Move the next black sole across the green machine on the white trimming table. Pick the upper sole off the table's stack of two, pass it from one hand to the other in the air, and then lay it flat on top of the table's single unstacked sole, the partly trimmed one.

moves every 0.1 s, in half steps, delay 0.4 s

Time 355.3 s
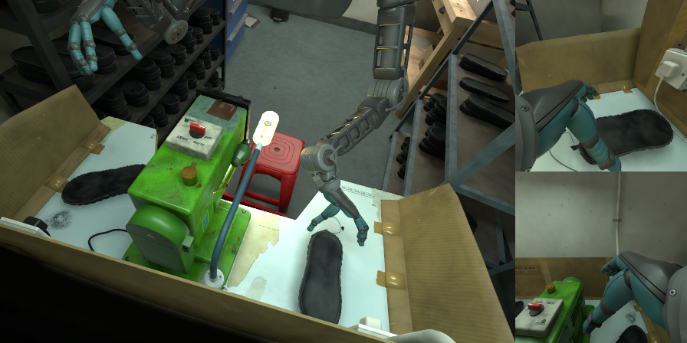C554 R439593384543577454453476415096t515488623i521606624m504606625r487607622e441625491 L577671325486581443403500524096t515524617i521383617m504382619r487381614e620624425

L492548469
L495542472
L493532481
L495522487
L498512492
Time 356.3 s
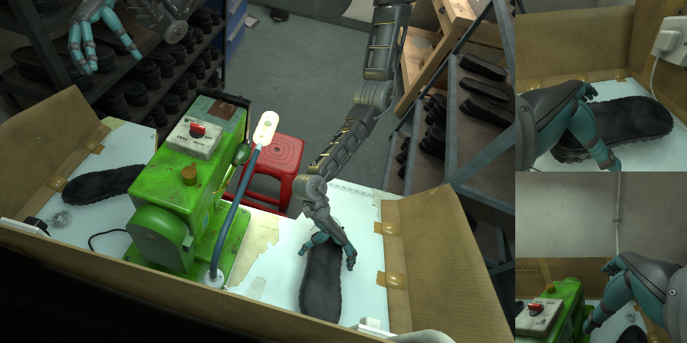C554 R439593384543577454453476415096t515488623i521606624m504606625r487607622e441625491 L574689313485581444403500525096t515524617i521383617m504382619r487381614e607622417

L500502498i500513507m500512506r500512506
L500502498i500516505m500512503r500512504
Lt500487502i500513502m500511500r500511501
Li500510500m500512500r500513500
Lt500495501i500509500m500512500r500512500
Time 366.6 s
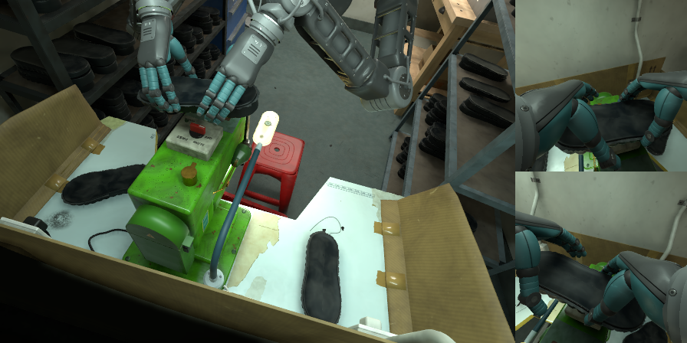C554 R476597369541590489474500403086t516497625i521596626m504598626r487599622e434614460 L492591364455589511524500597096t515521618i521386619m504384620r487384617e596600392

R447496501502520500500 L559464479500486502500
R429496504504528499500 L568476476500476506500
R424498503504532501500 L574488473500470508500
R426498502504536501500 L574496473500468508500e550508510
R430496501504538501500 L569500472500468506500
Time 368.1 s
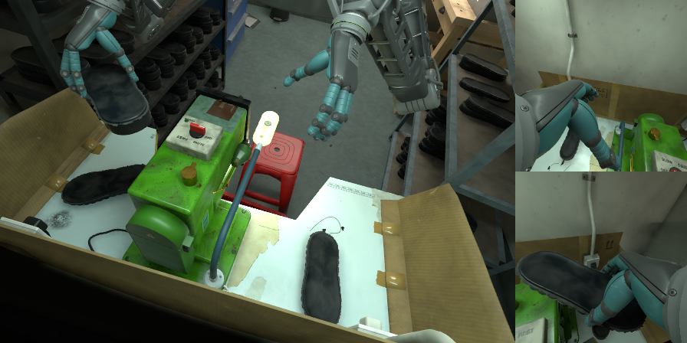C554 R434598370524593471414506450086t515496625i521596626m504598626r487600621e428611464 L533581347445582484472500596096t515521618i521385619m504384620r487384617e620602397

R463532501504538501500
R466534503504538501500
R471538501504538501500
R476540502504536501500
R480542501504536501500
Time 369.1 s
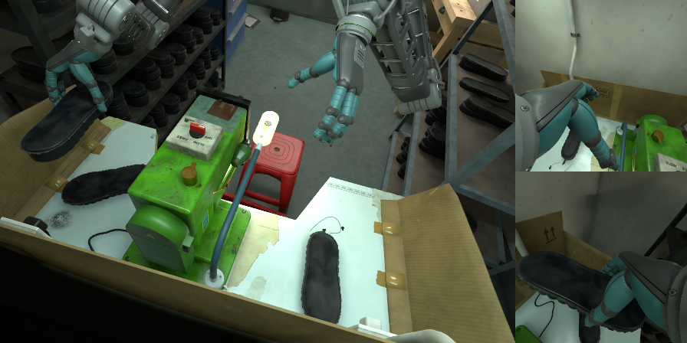C554 R415616371500595469402506519086t515496625i521596626m504598626r487600621e436616460 L534581347445582484472500596096t515521618i521385619m504384620r487384617e621602397

R496552501505538503500e552506476
R502556501504538501500e546502478
R500558502504538501500e542500477
R500558502502536501500e535496477
R502560501502536501500
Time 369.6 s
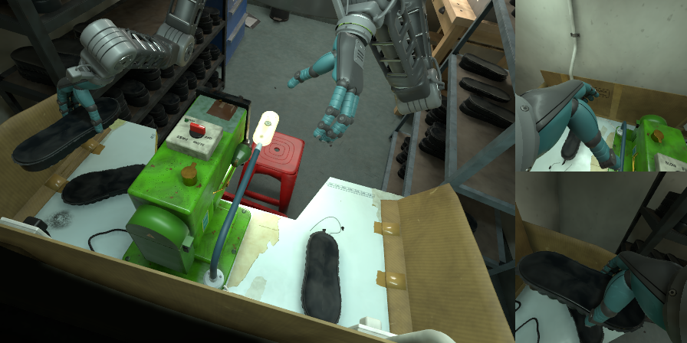C554 R413631372490597476415504553086t515496625i521596626m504598626r487600621e456622452 L534581347445582484472500596096t515521618i521385619m504384620r487384617e621602397

R504564501504538501500
R502570501504538501500
R502576501504536501500
R503582503504534501500
R503586503502530501500
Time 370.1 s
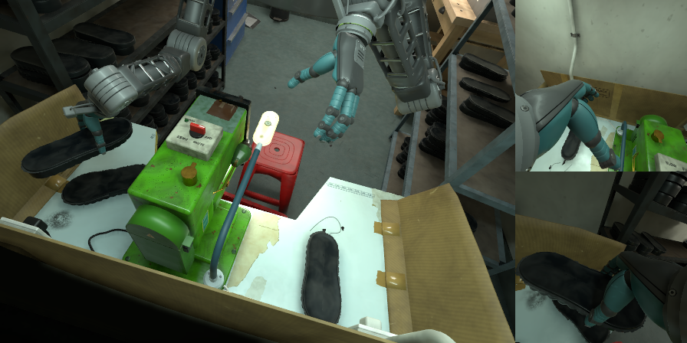C554 R413648373482597485439501579087t515496625i521596626m504598626r487600621e465620445 L534581347445582484472500596096t515521618i521385619m504384620r487384617e621602397

R501580504500518502500
R501570504
R501556504
R500542502t501541499r501490502
R500524500
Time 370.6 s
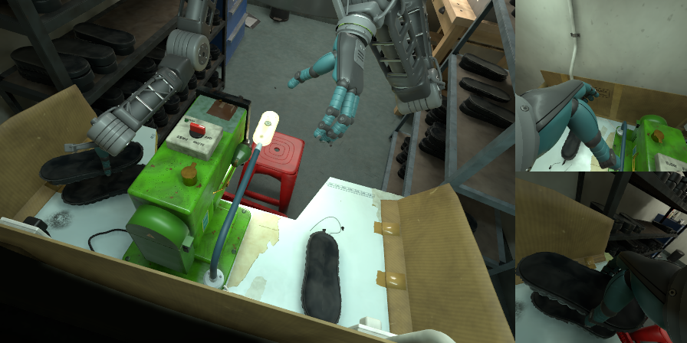C554 R413670374478597494464498593087t515496625i521596627m504598626r487600621e467615437 L534581347445582484472500596096t515521618i521385619m504384620r487384617e621602397

hold
Rr501492501
hold
hold
R500502502
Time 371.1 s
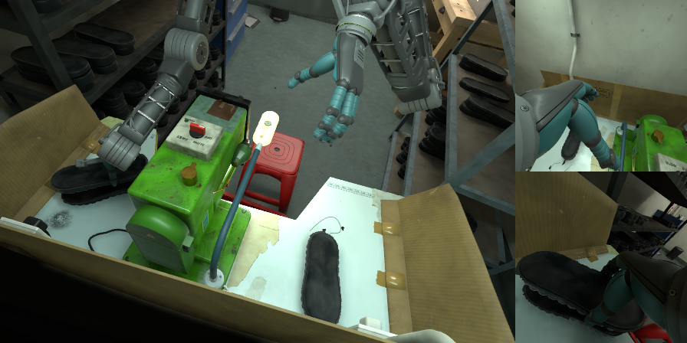C554 R413680375478597493464498593087t515496625i521596626m504598626r487600622e466613436 L534581347445582484472500596096t515521618i521385619m504384620r487384617e621602397

R500508502
R500510502
R500510500
R499510502500500500500
R499510502
R500510502
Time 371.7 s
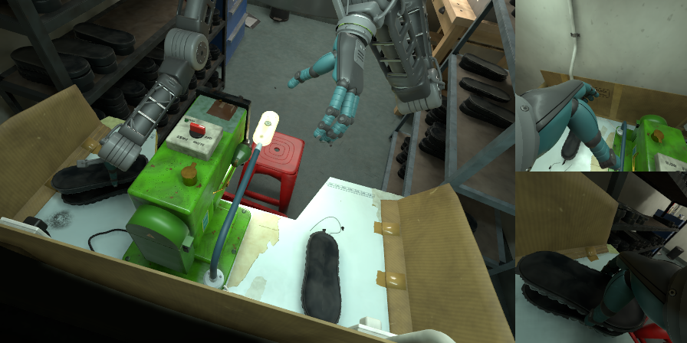C554 R413682375478597493464498593087t515496625i521597626m504598626r487600622e466614436 L534581347445582484472500596096t515521618i521385619m504384620r487384617e621602397

R500510500
R500508500
R500508500500500500500
R500510500
R500510500
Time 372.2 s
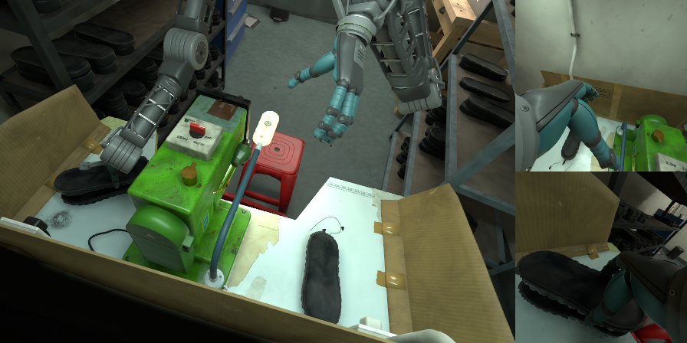C554 R413685376478597494464498593087t515496625i521597626m504598626r487600622e466613435 L534581347445582484472500596096t515521618i521385619m504384620r487384617e621602397

R500510500
R500510500
R498510500
R498510500
R500510500
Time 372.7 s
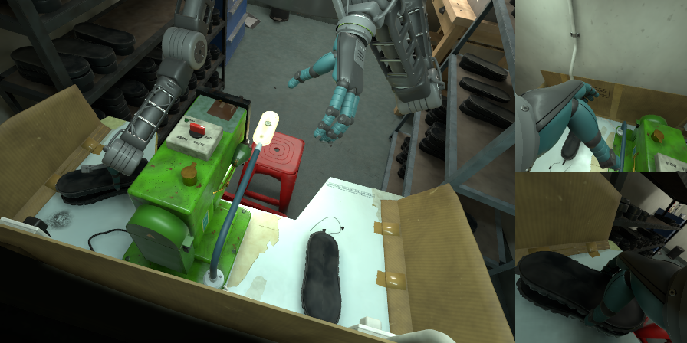C554 R413688376478597494464498593087t515496625i521597626m504598626r487600622e465612434 L534581347445582484472500596096t515521618i521385619m504384620r487384617e621602397

R500498500
hold
hold
hold
hold
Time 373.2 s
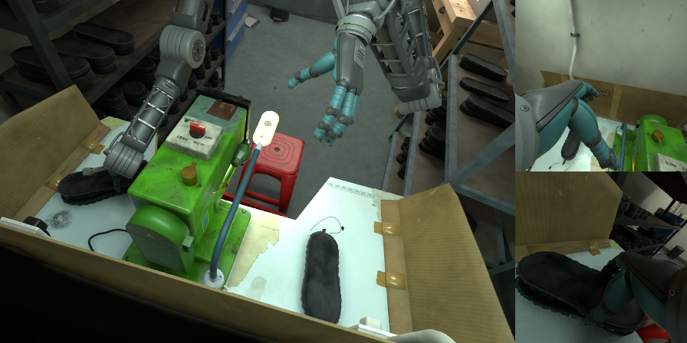C554 R413689376478597494464498593087t515496625i521597626m504598626r487600622e464611433 L534581347445582484472500596096t515521618i521385619m504384620r487384617e621602397

hold
Rt499536500i499483502m501488500
R500498498500500500500t499516502i499493501m501495500r500496501
Rt500499500i500501500m500501500r500501500
R500496500t500498500i500502500m500503500r500503500
R500492500t500498500i500504499m500504500r500504500
R500488500t500492497i500513494m500513496r500513496
R498472500t501486493i500516492m500514495r500513495
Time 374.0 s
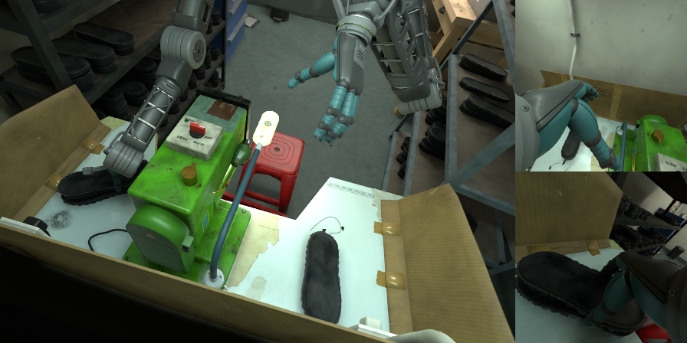C554 R413689376479598494464498593089t515494624i521597626m504599626r487600622e464611433 L534581347445582484472500596096t515521618i521385619m504384620r487384617e621602397

R499454502t500487493i500518491m500510496r500509496
R496436507t500494496i500510494
R490422511t502500500i500505497
R483414515t499502501i501502498
R480414518t500501500
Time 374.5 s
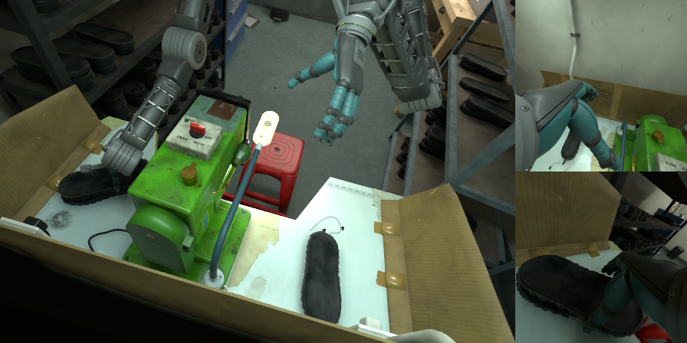C554 R413684376478597494464498593096t515482620i521610623m504613622r487614618e466614436 L534581347445582484472500596096t515521618i521385619m504384620r487384617e621602397

R482424519t501500500
R484434517t500499500e516502498
R485448514t499500500e530498488
R492462508i500504497e526496487
R493480506e513496493
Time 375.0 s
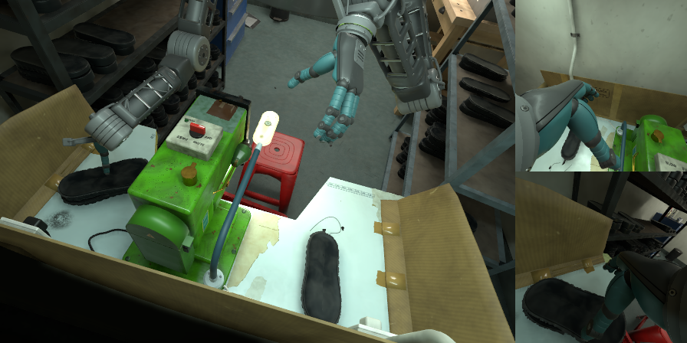C554 R410663380479597493463499593096t515480618i521613621m504615621r487615617e466619442 L534581347445582484472500596096t515521618i521385619m504384620r487384617e621602397

R497492503
hold
hold
hold
hold
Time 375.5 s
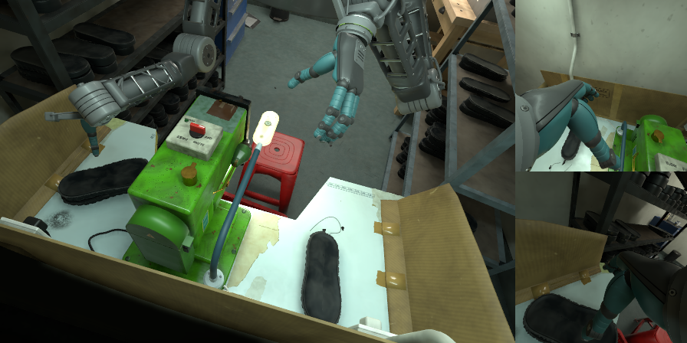C554 R407652383479598493463498593096t515480618i521613621m504615621r487615617e471618440 L534581347445582484472500596096t515521618i521385619m504384620r487384617e621602397

hold
hold
hold
hold
hold
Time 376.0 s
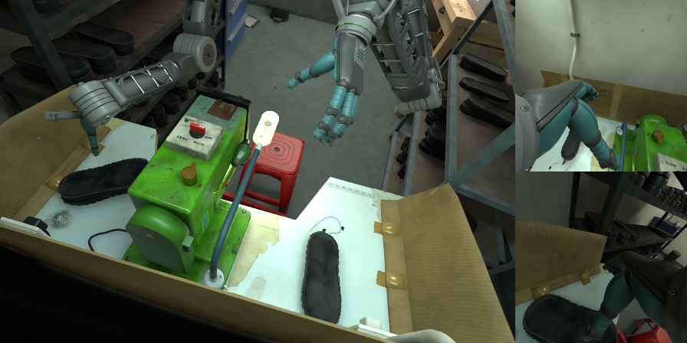C554 R407652383479597494463498593096t515480618i521613621m504615621r487615617e471618440 L534581347445582484472500596096t515521618i521385619m504384620r487384617e621602397

hold
hold
hold
hold
hold
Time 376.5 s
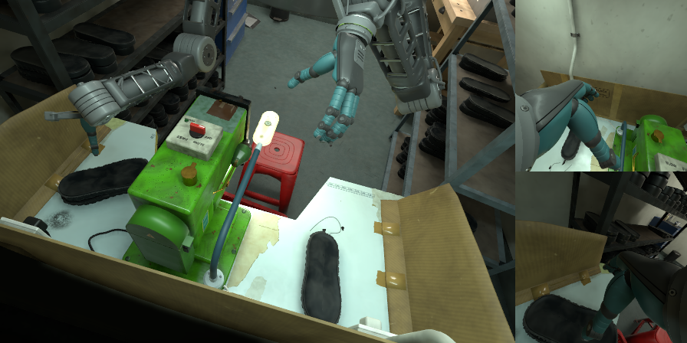C554 R407652383479597494463498593096t515480618i521613621m504615621r487615617e471618440 L534581347445582484472500596096t515521618i521385619m504384620r487384617e621602397

done
